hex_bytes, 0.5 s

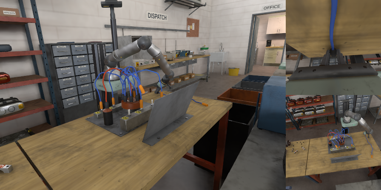R 112 427 1507, -48 79 39, -63 0 -78, 21. Base. Camera 444, -1 29 96, 100 5 0

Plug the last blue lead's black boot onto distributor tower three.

8099955C474E9D0A97FFC800800800
